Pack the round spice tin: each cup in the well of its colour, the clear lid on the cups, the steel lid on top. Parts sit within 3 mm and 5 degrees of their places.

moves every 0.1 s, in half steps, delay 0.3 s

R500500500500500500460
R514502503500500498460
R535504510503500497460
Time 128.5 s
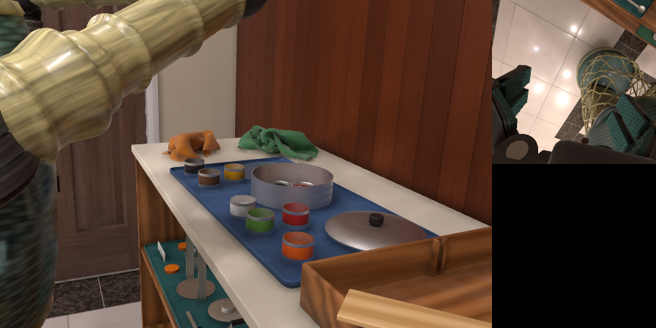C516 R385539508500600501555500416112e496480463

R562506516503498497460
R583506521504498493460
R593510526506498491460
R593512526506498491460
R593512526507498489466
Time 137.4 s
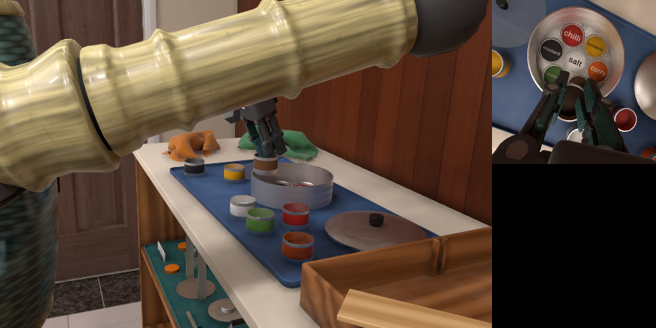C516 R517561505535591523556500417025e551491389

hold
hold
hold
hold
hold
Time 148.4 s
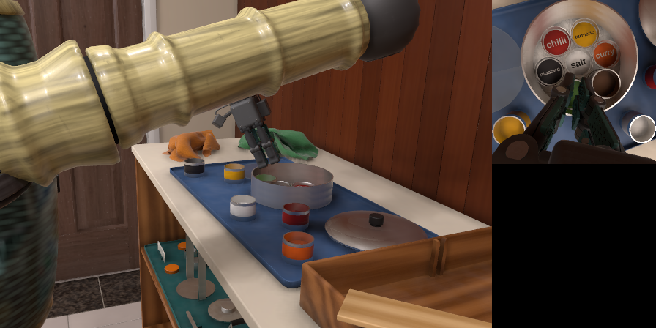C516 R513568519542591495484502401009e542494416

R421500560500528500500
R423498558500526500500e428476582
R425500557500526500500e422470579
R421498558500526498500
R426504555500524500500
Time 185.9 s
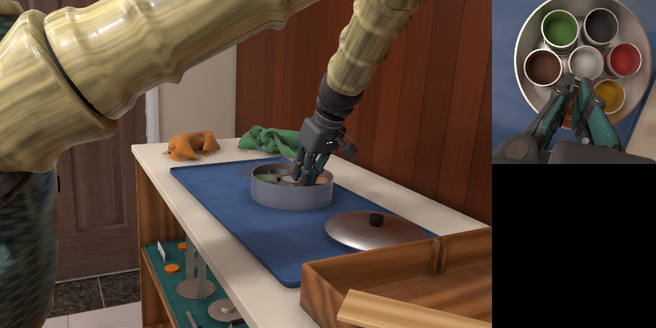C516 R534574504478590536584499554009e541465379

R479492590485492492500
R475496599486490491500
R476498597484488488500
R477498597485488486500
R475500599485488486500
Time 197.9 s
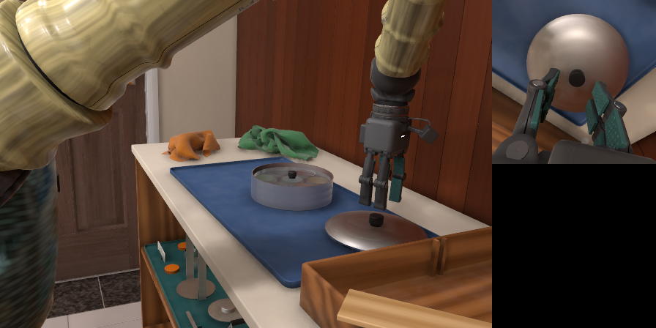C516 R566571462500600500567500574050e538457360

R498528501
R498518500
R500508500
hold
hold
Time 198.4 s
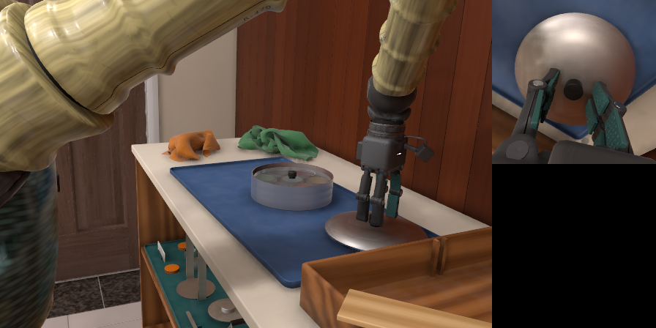C516 R565580463500600500567500574050e540460365

R498498501500500500460
R498498501500500500460
R500500500500500500461
R500500500
R500494500
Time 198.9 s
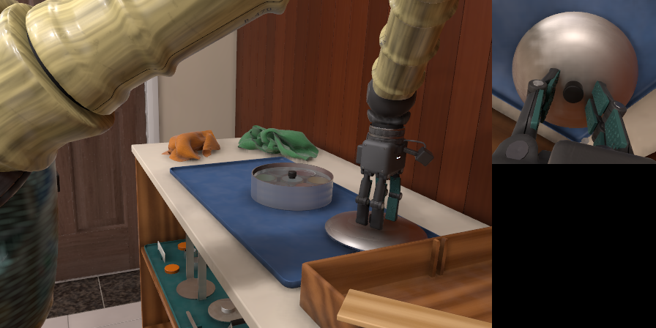C516 R565581463500600500567500574046e541461365

R500472502
R497444505
R491424514
R481418528
R465434552
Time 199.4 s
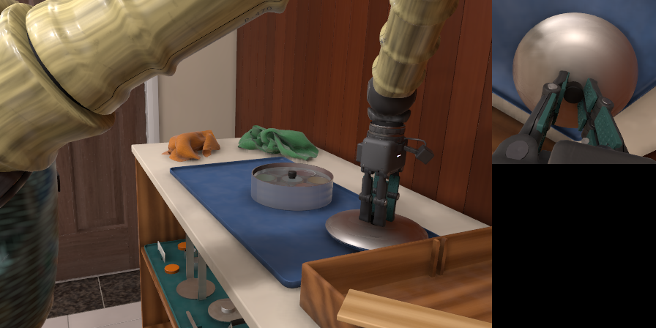C516 R565579463500600500567500574025e540460364

R453462569
R444484582
R441496587
R438498590
R438498590
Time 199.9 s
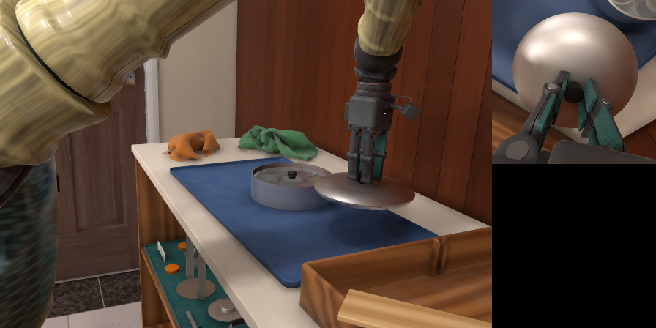C516 R557561476500600500567500574025e534451373

R436500590
R438500588
R441498585
R447500578
R460502556
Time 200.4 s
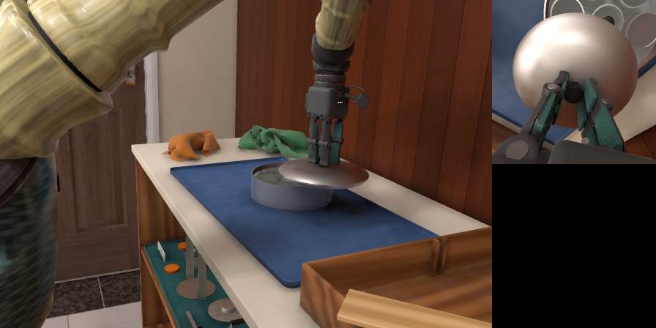C516 R542561498500600500567501574025e529451392

R476504533
R489502514
R497500503
hold
hold
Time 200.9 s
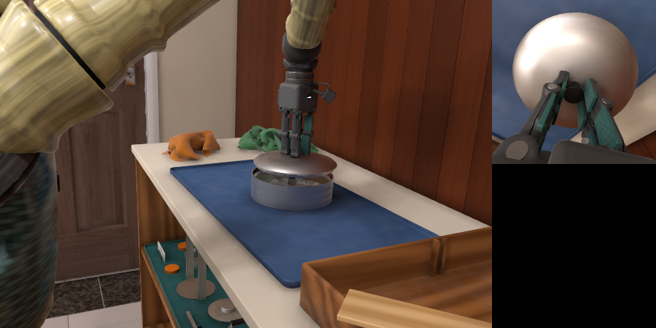C516 R529562515500600500567500574025e524452409

R499512498
R497524497
R499528498
R500522500
R500514500
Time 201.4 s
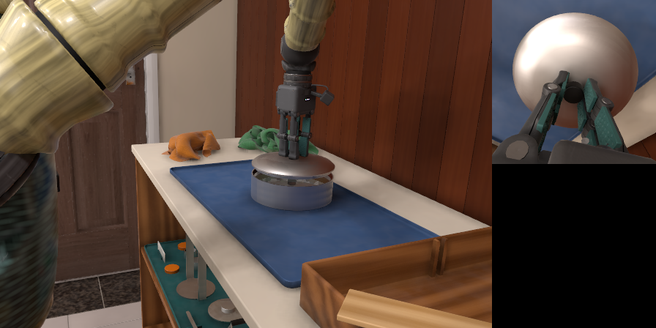C516 R529565516500600500567500574025e524453410

R500508500
hold
hold
R500504498500500500540
R500504498500500500540
R500502500500500500540
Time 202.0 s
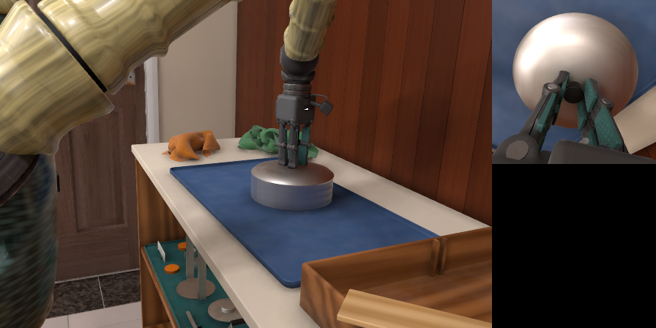C516 R529568516500600500567500574025e525455411

R498498501500500500540
R498498500500500500540
R500498500500500500528
hold
hold
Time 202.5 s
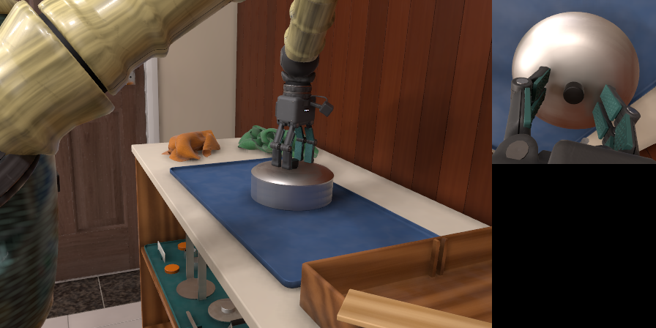C516 R529569516499600500567500574096e525455411

R498488500
R499464498
R497442495
R494426492
R491422486
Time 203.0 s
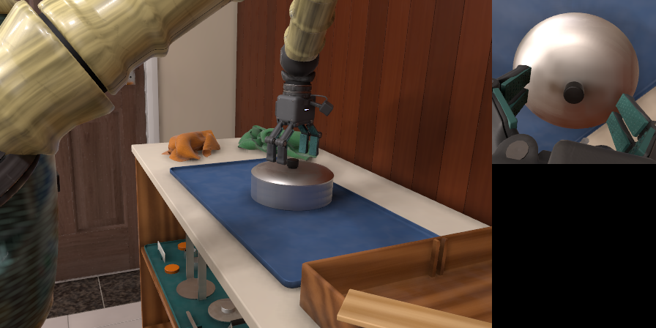C516 R529568516499600500567501574112e525455410

R487426478
R482436471
R479444468
R474452461
R469460456
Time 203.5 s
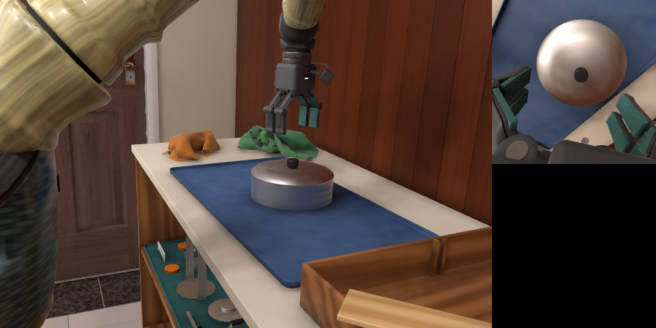C516 R527549512500600500567500574112e521446402

R473472459
R479482466
R488492481
R494498492
hold
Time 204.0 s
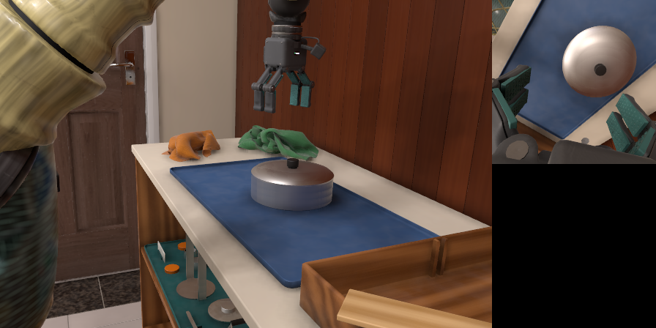C516 R520537501500600500567500574112e518437390

hold
hold
hold
hold
hold
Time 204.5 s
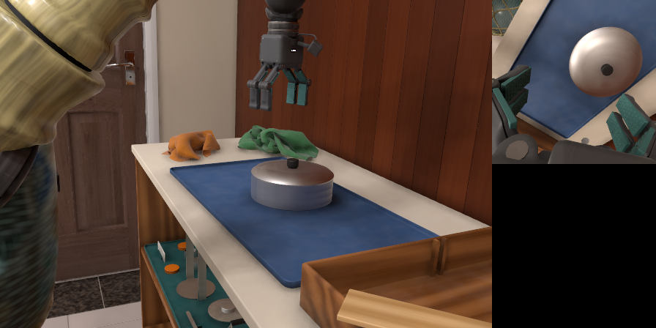C516 R518536499500600500567500574112e517436388

hold
hold
hold
hold
hold
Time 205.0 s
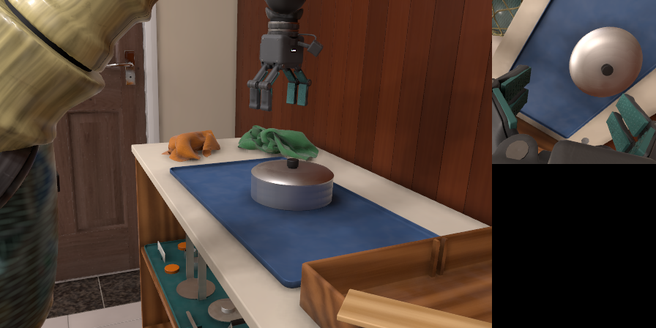C516 R518536499499600500567500574112e517436388

done
